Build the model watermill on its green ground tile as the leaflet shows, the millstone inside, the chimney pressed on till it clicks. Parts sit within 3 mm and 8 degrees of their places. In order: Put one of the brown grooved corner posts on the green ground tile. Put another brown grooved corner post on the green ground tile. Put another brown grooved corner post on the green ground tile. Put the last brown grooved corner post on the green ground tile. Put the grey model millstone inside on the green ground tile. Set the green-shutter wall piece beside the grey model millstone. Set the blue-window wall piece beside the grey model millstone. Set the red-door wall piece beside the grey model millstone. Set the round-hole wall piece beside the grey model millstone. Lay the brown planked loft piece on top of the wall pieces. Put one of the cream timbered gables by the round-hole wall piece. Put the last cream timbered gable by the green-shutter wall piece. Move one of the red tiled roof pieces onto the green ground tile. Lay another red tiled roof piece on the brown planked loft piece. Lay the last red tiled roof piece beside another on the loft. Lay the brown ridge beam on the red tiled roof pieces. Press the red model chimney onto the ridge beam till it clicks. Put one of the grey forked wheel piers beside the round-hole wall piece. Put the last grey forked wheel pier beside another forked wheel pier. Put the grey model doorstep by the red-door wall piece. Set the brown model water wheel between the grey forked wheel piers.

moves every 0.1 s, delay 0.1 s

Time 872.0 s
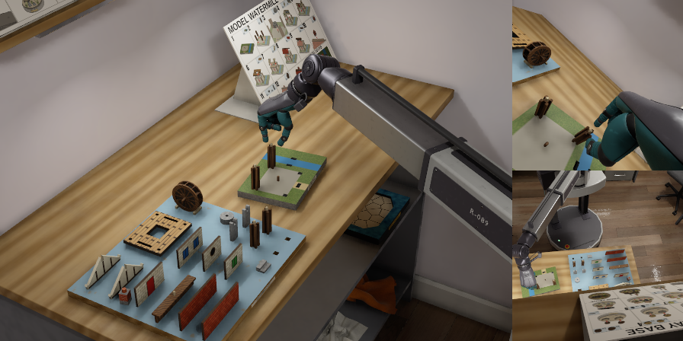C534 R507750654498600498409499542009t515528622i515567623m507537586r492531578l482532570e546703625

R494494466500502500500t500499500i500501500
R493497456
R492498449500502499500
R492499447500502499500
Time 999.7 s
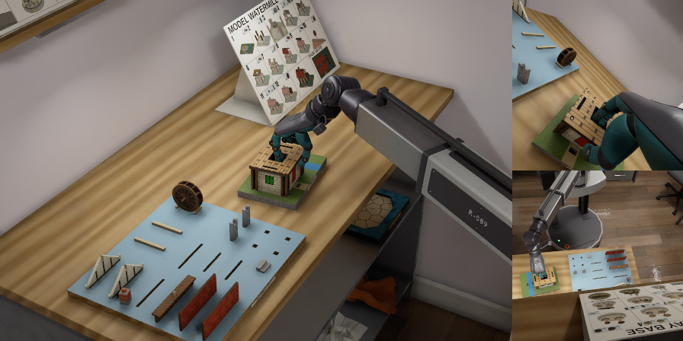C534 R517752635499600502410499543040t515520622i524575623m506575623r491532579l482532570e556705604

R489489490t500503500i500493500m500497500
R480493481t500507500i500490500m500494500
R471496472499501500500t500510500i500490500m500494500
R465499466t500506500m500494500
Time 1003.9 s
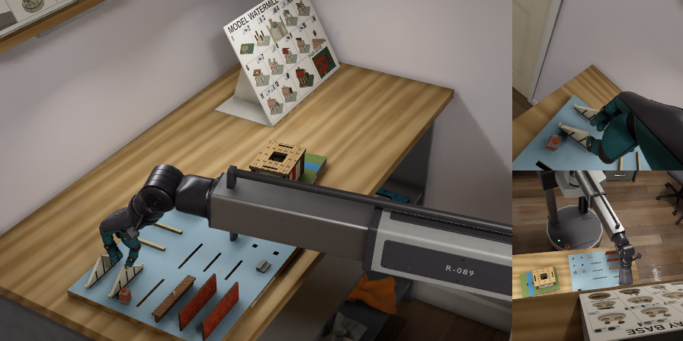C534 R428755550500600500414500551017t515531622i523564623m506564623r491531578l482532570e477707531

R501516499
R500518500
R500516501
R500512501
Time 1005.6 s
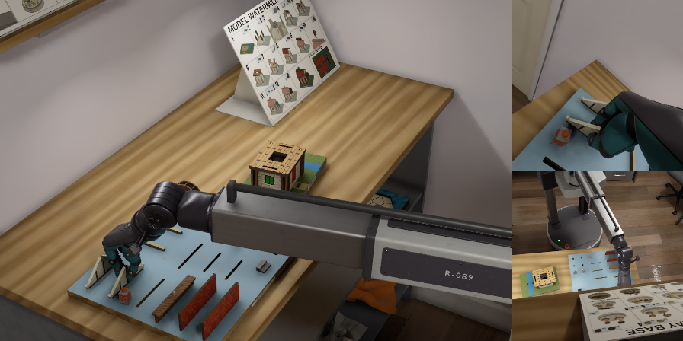C534 R429764550500600500414500551003t515537623i524555621m506556624r491531578l482532570e478715531

R500497501t502520491i498492498m499489495r500499496
R500492501r500499496l502499496
R500487500t502518492m499488494r500499496l502499496
R500486500r500499496
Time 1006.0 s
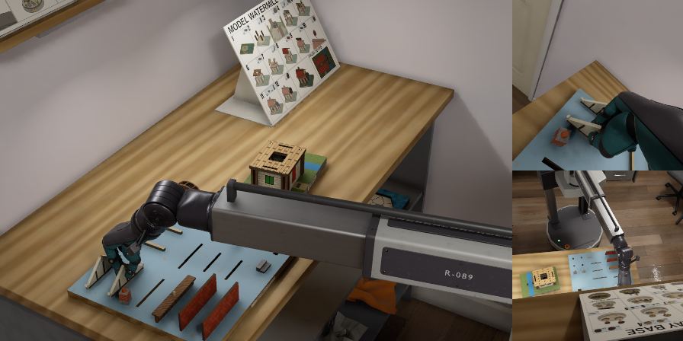C534 R429763550500600500414500551001t515539622i523555621m506555624r491530575l483531566e478714531

R500488501r500499496l501499496
R500492501
R500495501m499489495r500499496l500500497
R500497500r500499496
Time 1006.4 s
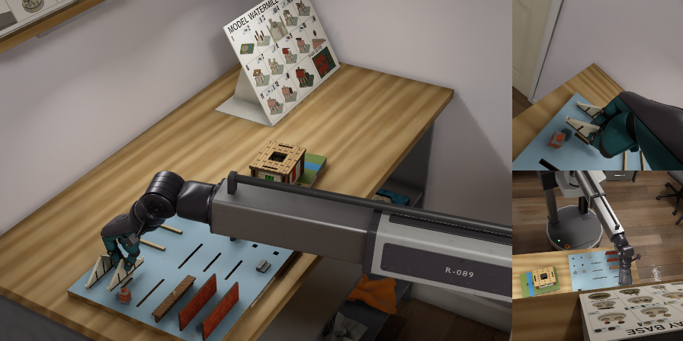C534 R429758550500600500414500551001t515539622i523555621m506555623r492529571l484530561e478710531

R500498500
Rr500500496l500501498
hold
hold
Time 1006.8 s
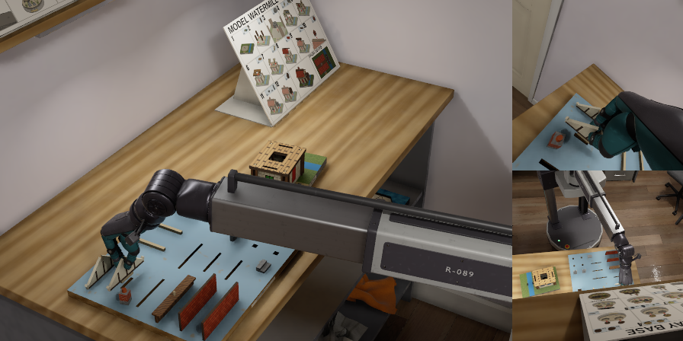C534 R429757549500600500414500551001t515539622i523555621m506555624r492528567l483530558e478709531

Rr500500497
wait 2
R506498506500503500500
R513497513500506500500
R523494522500509500500
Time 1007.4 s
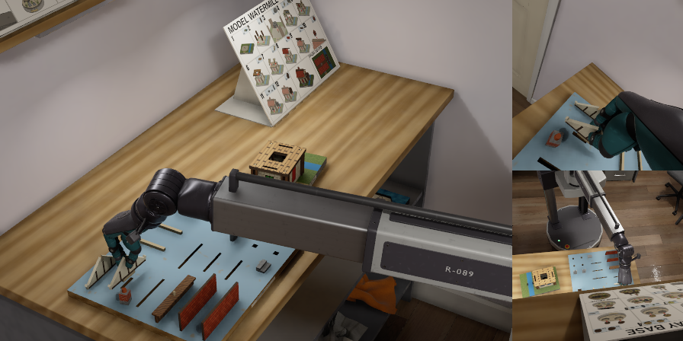C534 R430757551500600500416500554001t515539622i523555621m506555624r492528565l483531557e478709531

R530493528501512500500
R537491533501515500500
R539491536500516500500
R540491537500517500500
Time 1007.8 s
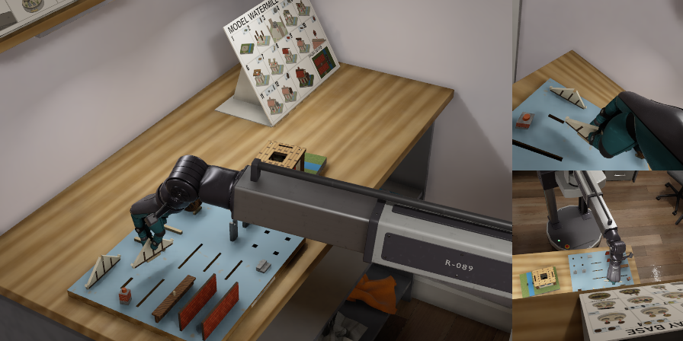C534 R444754563499600500427499568001t515539622i523555621m506555624r492528565l483531557e488707536

R540491539501517500500
R539490538501517499500
R538490539501517499500
R538491540501517499500
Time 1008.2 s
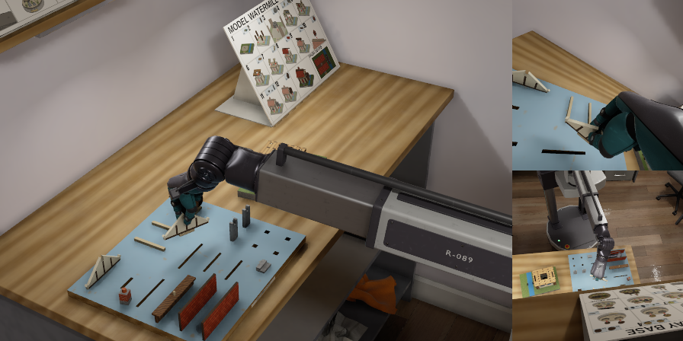C534 R460750578499600501446499584001t515539622i523555621m506555624r492528565l483531557e499703544

R538491541501517499500
R537490541500517500500
R536490541500517500500
R535491542501517499500
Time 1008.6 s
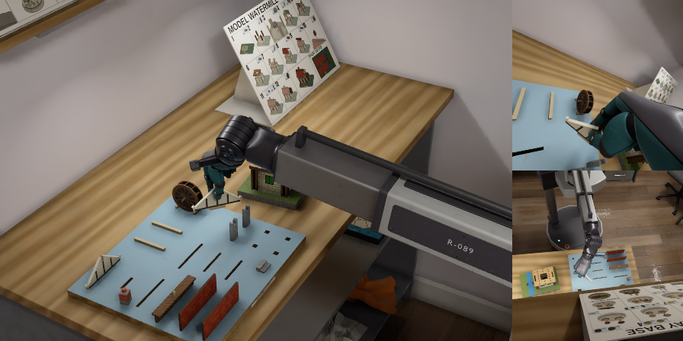C534 R476746595499600501468499595001t515539622i523555621m506555624r492528565l483531557e509700555

R534491543501517499500
R534491544501517499500
R532491545501517499500
R530491545501517499500
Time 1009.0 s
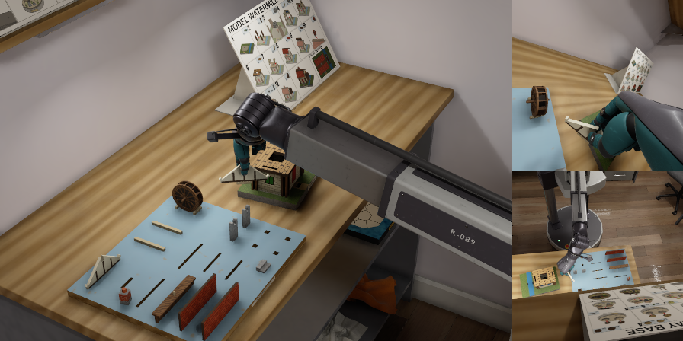C534 R491742613500600502491498600001t515539622i523555621m506555624r492528565l483531557e515697568

R529490546501517500500
R529490547501517500500
R527491546500516499500
R526493545500516499500
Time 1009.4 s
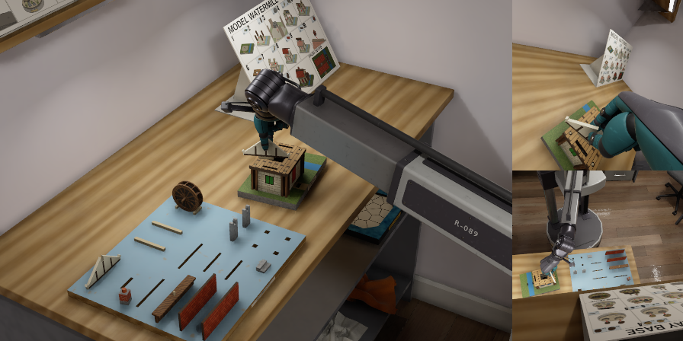C534 R504738632500600502516498599001t515539622i523555621m506555624r492528565l483531557e520693584

R525496542501515499500
R520502533501512500500
R514507523501508500500
R506509512501504499500
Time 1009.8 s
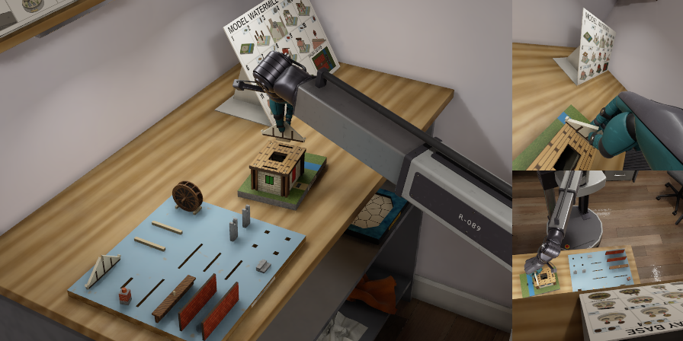C534 R513737648500600502535498594001t515539622i523555621m506555624r492528565l483531557e522692600

R502509504501502499500
R500507500
R500504500
hold
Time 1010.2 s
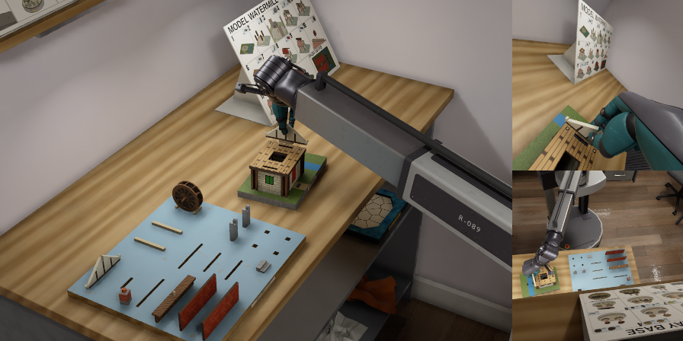C534 R515741650501600503537497593001t515539622i523555621m506555624r492528565l483531557e523695603

hold
R499500499
hold
hold
hold
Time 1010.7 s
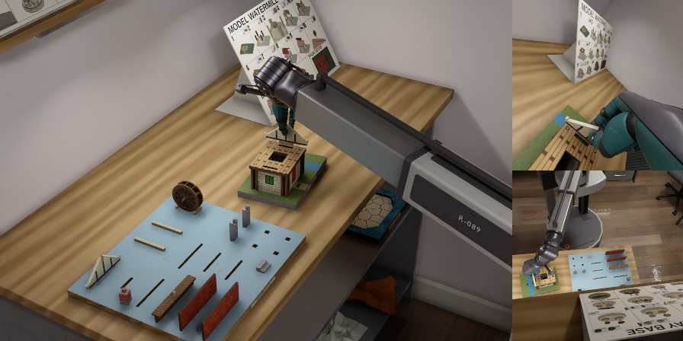C534 R515741650501600503537497593001t515539622i523555621m506555624r492528565l483531557e523696603

hold
R499500499
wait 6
R499501500
R499502500499500500500
R499503500499501500500
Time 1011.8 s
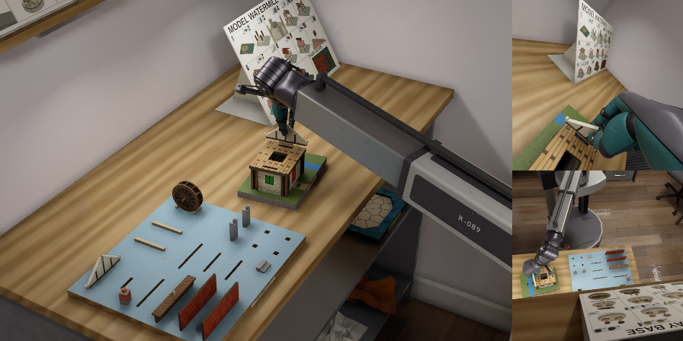C534 R515741650501600503537497593001t515539622i523555621m506555624r492528565l483531557e522696603

R500503500
R499503500
R499502500
R499502500t502517493r500501498
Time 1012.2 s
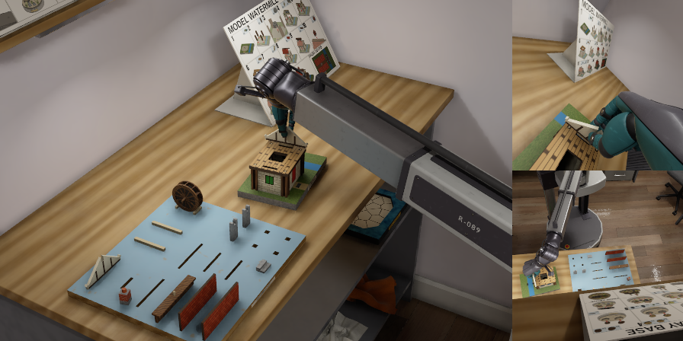C534 R515742650501600502538498592001t515539622i523555621m506555624r492528565l483531557e522697603

R500503499
R500503499
R500503500
R499503500
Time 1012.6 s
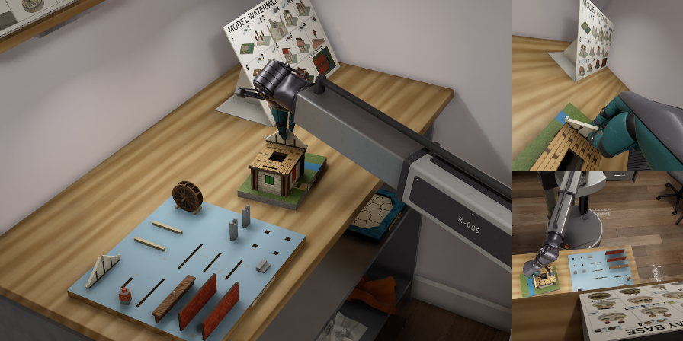C534 R515743650501600502538498592001t515539622i523555621m506554623r492529564l483531557e522698603

R499504500
hold
R499500500
hold
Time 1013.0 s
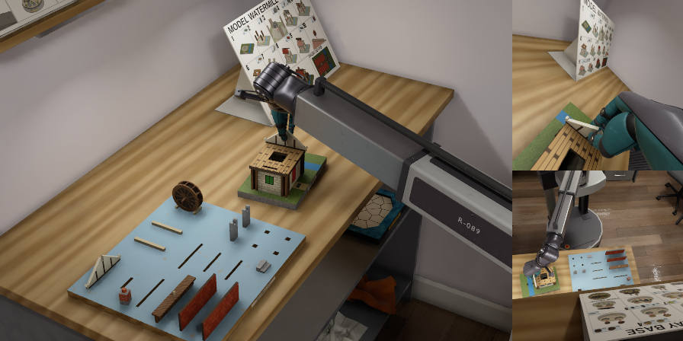C534 R515745650501600502538498592001t515539622i523555621m506554623r492529564l483531557e522699603

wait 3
R500500500
Rt501515494i499494498m499491496
Rt500507498i500498499m500496498r500500499
Rt500499500i500501500m500501500r500499500
Rr499500500
Ri500501500m500501500r500500499
Rt500500499i500501500r500500499
